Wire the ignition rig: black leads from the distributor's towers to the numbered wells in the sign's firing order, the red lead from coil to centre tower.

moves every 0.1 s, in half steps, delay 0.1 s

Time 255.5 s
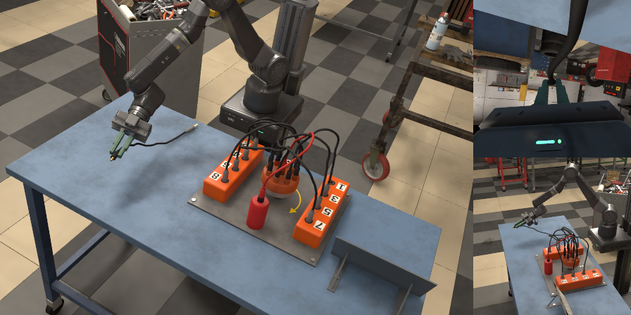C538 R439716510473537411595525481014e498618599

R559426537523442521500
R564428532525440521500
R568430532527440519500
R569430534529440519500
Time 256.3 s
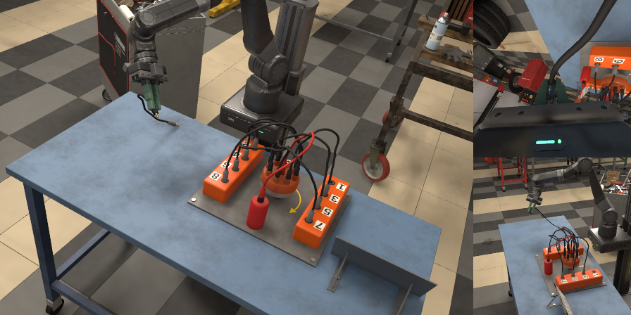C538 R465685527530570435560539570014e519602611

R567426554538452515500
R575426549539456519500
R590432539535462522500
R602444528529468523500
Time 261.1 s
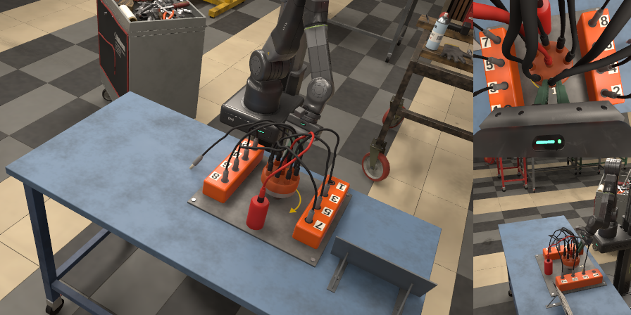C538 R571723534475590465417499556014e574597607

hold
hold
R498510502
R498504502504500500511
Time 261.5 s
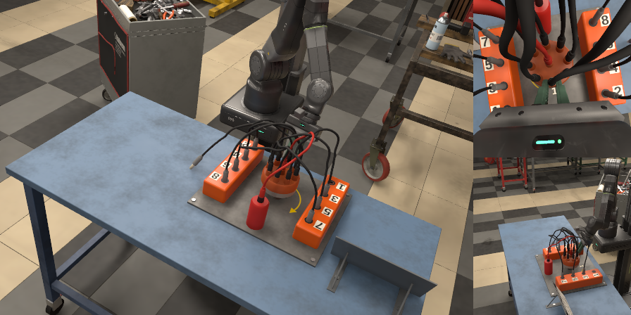C538 R571724534475590465417499556014e574598606

R498502502
hold
hold
hold
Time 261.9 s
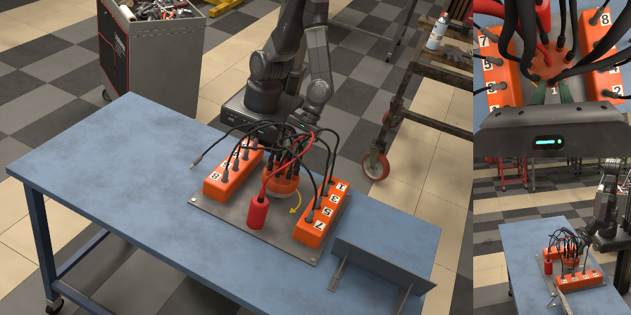C538 R571724534475591466417498556025e574598606

hold
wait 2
R496500500
hold
hold
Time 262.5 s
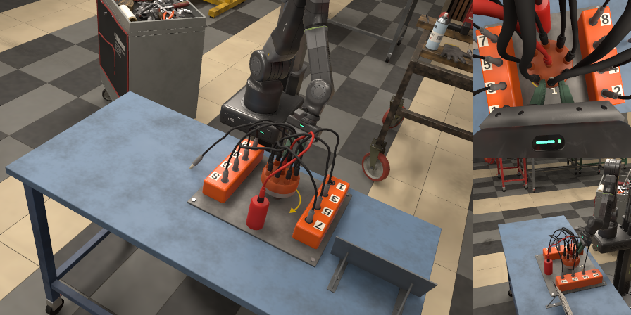C538 R571724534475591466417498556025e574598606

hold
R503478510
R510454517
R515434524500498500500
R514424529502494502512
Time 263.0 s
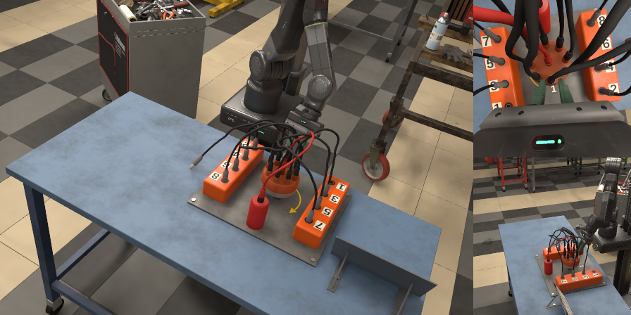C538 R572720535475591466417498556025e572596611

R500420534509480505500
R483422538513464506521
R464434537517456506500
R448450533521454507500
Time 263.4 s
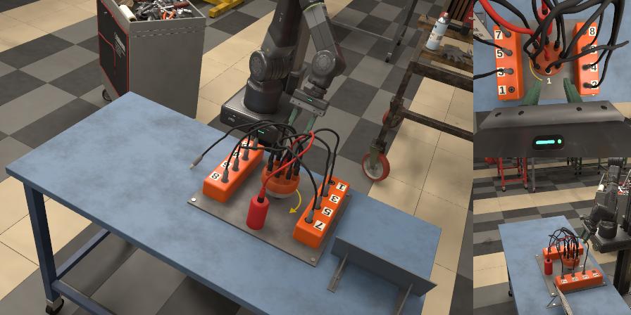C538 R572703542477592467410493543046e564591629

R436466524521452507500
R430478517519452506500
R423492514519454504500
R420500508519454504500
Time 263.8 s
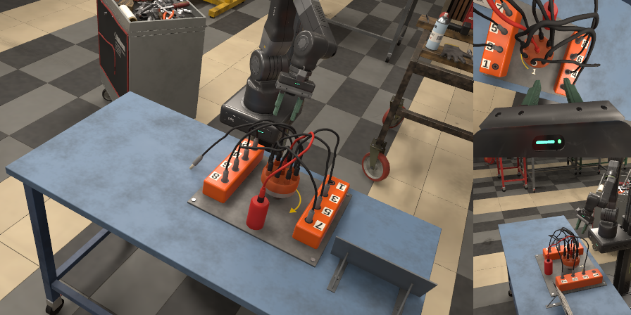C538 R559694548484595474401485507046e557590641

R416506504516454502500
R414512505516456502500
R416518502514454502500
R417524500512450501500
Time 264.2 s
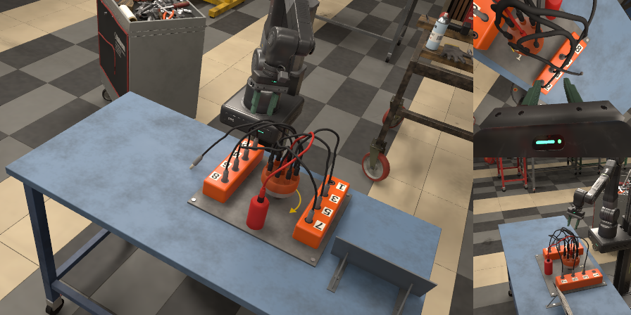C538 R541695549490598482405485471046e557590638

R419530498512448499500
R421536496512448499500
R425544493510446497500
R429550495508444497500
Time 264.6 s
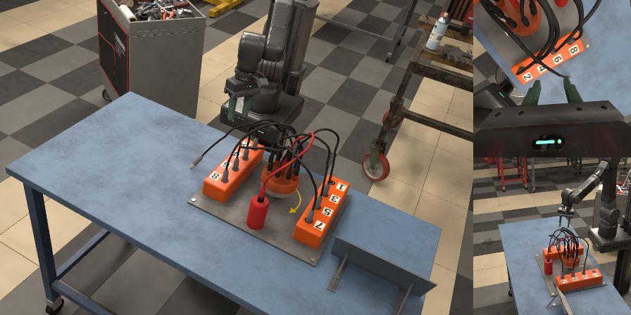C538 R523702549498599489423491436046e554591626

R431556496507444495500
R433562498505444493500
R434570500503444492500
R438574502501446492500
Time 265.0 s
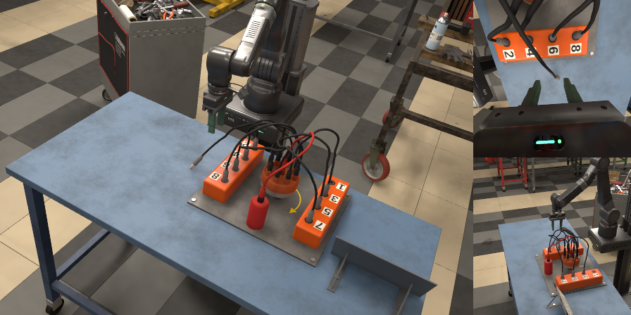C538 R508714548506600495456498410046e544596609

R450578506499454492500
R463576509499464494500
R479564507500478496500
R493548505498490498500
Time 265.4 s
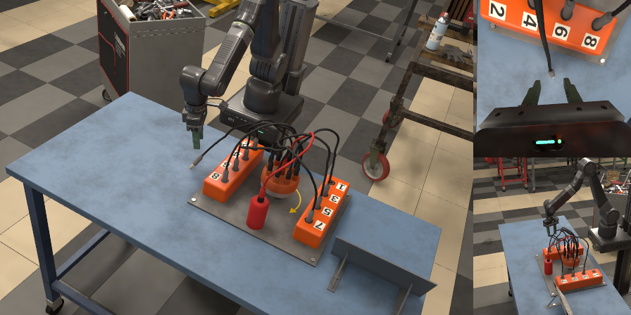C538 R496731548514599499489501401046e531605595

R500524504498496500500
hold
R502498502
hold
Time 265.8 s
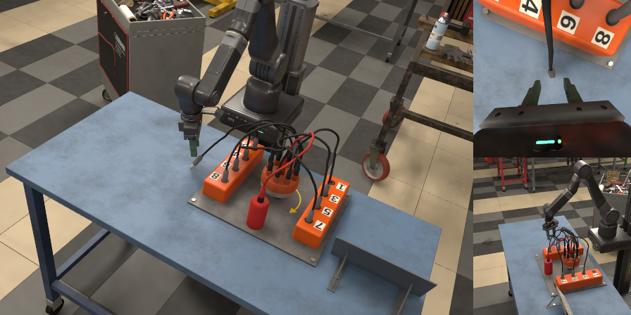C538 R495738549515599499494500400046e528608591

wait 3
R502498500
hold
R502498502
hold
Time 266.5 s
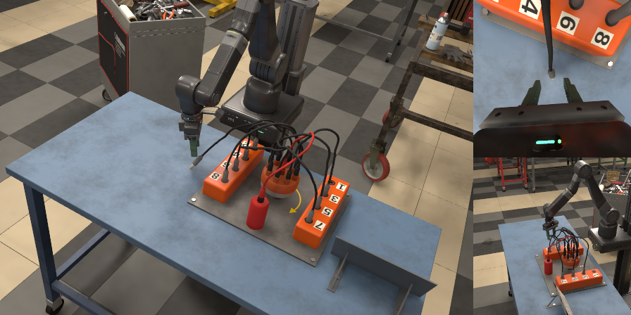C538 R496738549515599499494500400046e528608591

hold
R504518501500498498491
R508536499500496496482
R510544499500496496500
R510540501500498496500
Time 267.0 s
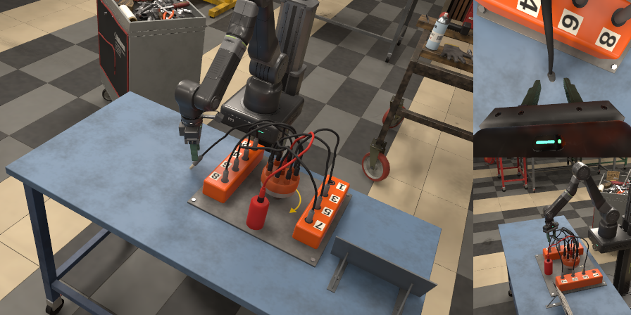C538 R497743548517599499496500400043e527610588

R506532503
R504522501
R504512501
R502504502500500500472
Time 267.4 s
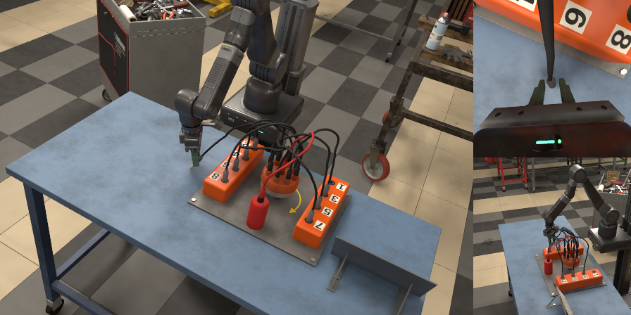C538 R498750548518598499497500400028e524614583

hold
hold
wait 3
R502472500
R502444500
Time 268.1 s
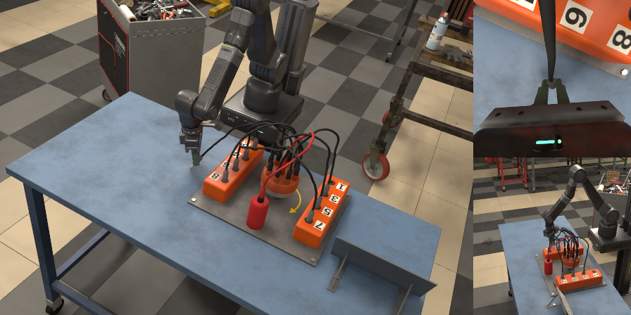C538 R498750548518598499497500400015e524614583

R500416502503506506500
R500398502506516513500
R500388502507526521500
R501386506507534525500
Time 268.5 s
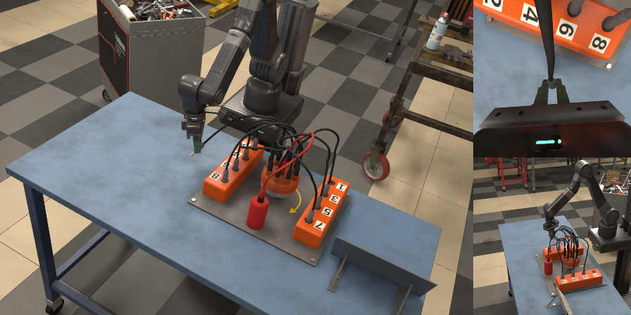C538 R498733548513599500491502400015e531605593

R505388505504540530500
R511392505500544530500
R524400501496548529500
R540410497491550525500
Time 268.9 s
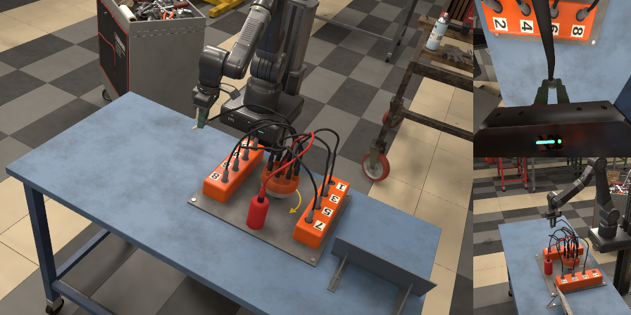C538 R499709549492600502462499407015e544596610

R558424493489552522500
R569436491486552516500
R581450490483552512500
R592460491483552508500
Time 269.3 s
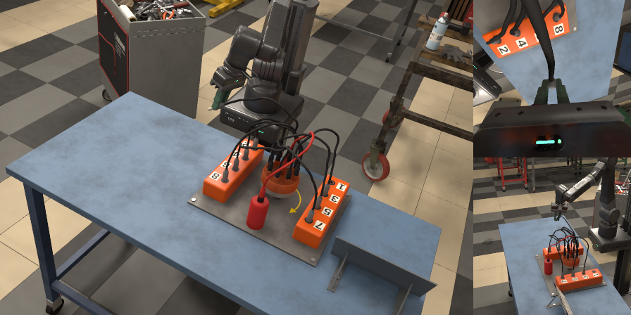C538 R511691548476597500431483429015e554592624

R598470492483552506500
R598478492483552506500
R598486490482552504500
R597490488480550504500
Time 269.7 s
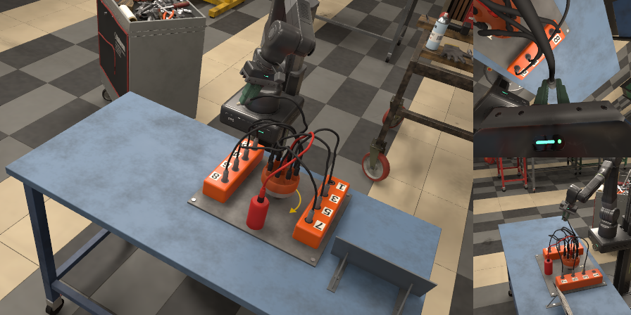C538 R531684546469595498412470464015e558591630

R597498488481550506500
R599504488483550506500
R599510486483550508500
R599516486481550508500
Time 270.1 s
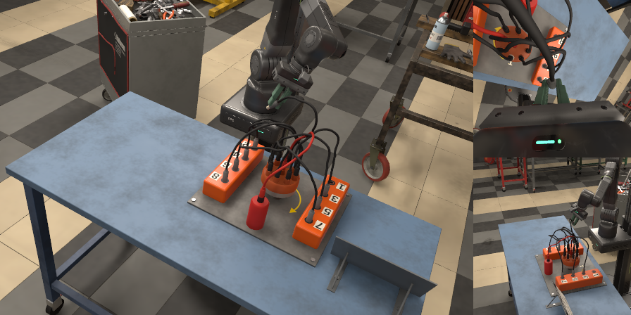C538 R553683543463593497407463504015e562591628

R599522486479550511500
R599526486477550511500
R595530484475550511500
R591534483473550511500
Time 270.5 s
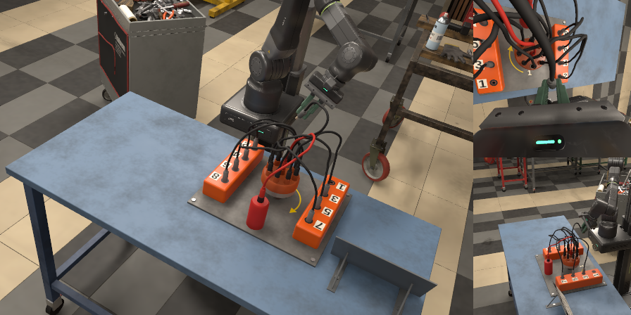C538 R575687540454589499420459543015e572594617

R586540481469550512500
R580546480467552512500
R574554477467552510500
R567562474465550510500
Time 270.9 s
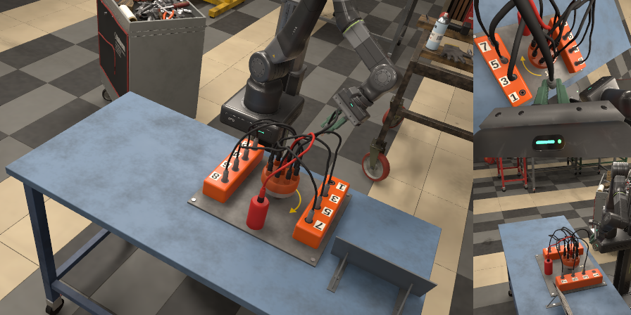C538 R595696536445583499448466578015e588601606

R559574475463548511500
R550582478465546510500
R532586482469538510500
R513586488475530507500
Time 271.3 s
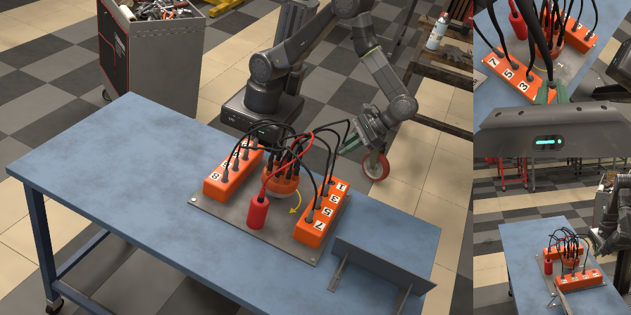C538 R609712530437578500483487598015e604614594

R495570495484518502500
R486548500492508501500
R488524501
hold
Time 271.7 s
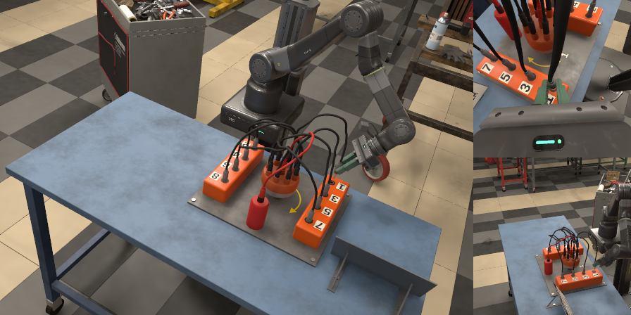C538 R610728529434575500499499600015e611623587

R498500502
hold
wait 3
R496498500
hold
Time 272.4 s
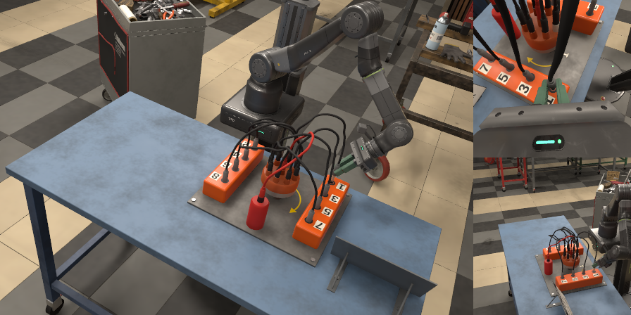C538 R609729529434575499499500600015e611623587

hold
hold
R498504502
R500510500498500498500
R500514500
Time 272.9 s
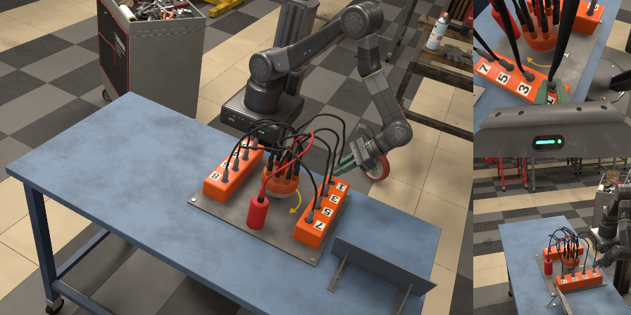C538 R609729529434576499499500600015e611623587

R498514502
R498514502
R498514500
R498510500
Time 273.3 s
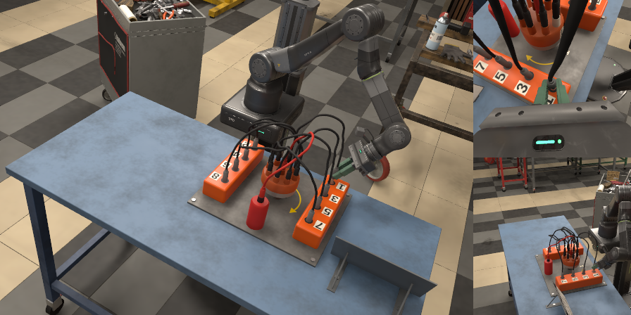C538 R609733529435576499499501600015e612625586

hold
hold
R496510500
R496520500
R496524500
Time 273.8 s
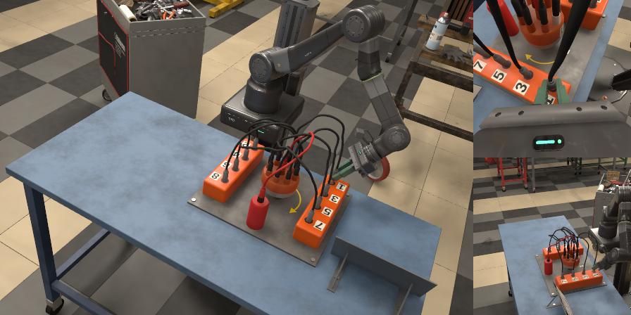C538 R609734529435576499499501600015e613626585

R496522500
R496524500
R496522500
R496520500
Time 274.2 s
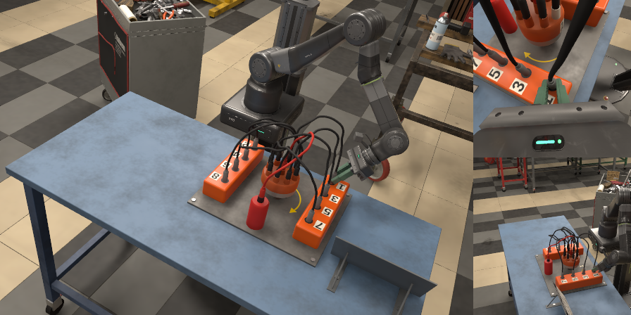C538 R609738529435576499499501600015e614628584

R496522500
R496524500
hold
hold
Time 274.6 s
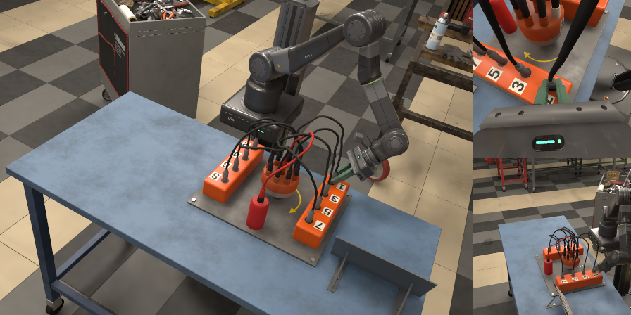C538 R609738529434575498499501600015e615628583

R496512500
R496504500500500498510
R496502500
hold
hold
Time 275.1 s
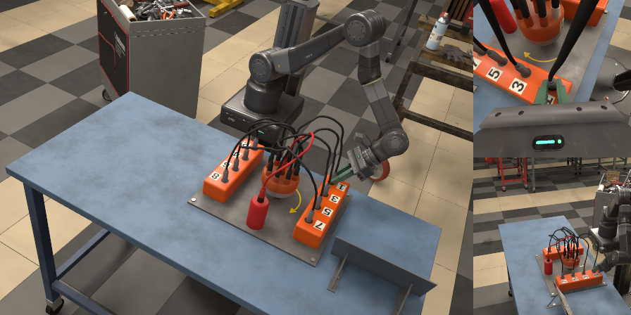C538 R609738529434575499499501600015e614628584

hold
hold
hold
hold
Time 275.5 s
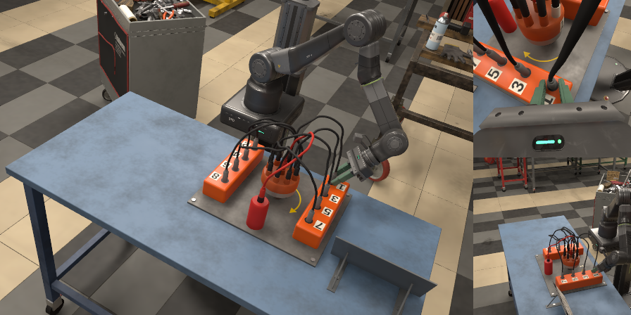C538 R609738529435576499499501600025e614628584

hold
hold
R514480500
R532460500
R547442504
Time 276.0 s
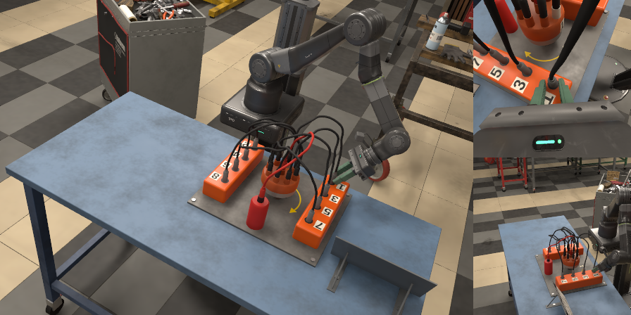C538 R611735528435576498499501600025e614627584

R554428509500496498530
R553412520503490496500
R547402535507484493535
R534400548509478489500
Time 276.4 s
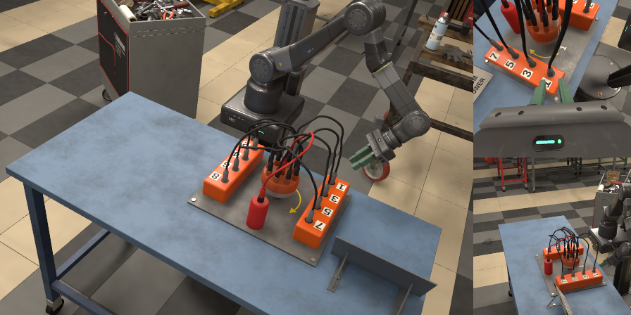C538 R623718531437577496493499600025e614622592

R525400555508472485500
R516400561506468483500
R512404561506466481500
R507414560504468481500
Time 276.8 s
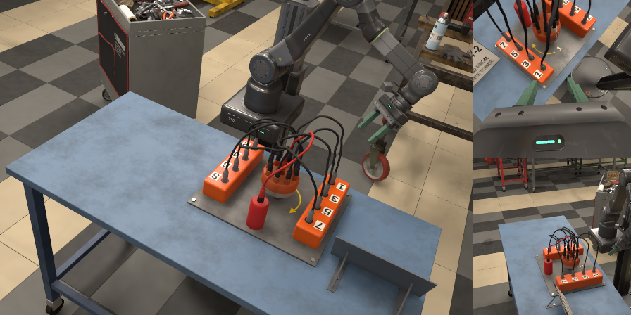C538 R628696544448584487471496596060e604607608

R503426554502470484500
R499442542502474488500
R500458530501482490500
R500478516501492494500
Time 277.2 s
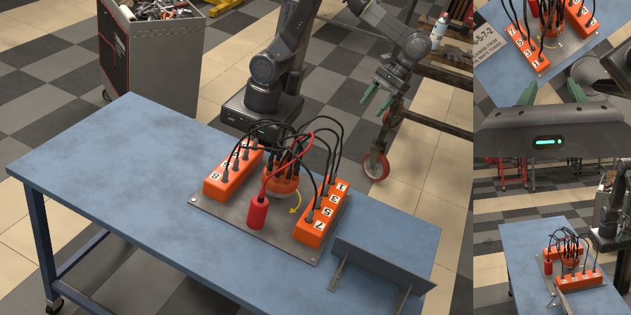C538 R629681555462590479451499587060e588597623

hold
R498500498500500500500
hold
hold
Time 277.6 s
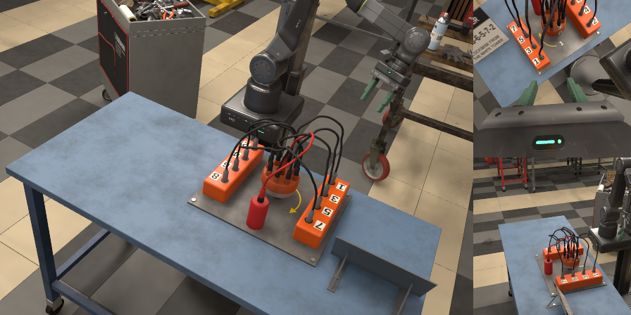C538 R629680556464591478449500586060e585595625

hold
hold
hold
hold
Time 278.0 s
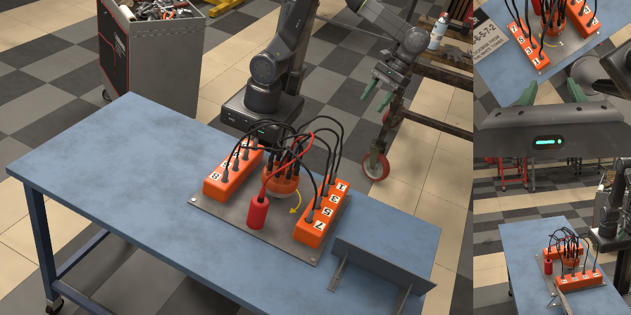C538 R629680556464591478449500586060e585595625

hold
hold
hold
hold
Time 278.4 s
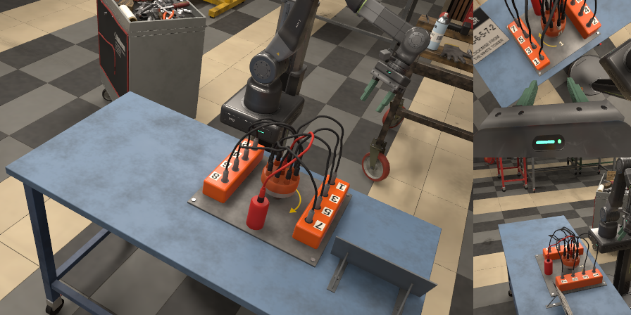C538 R629680556464591478449500586060e585595625

done
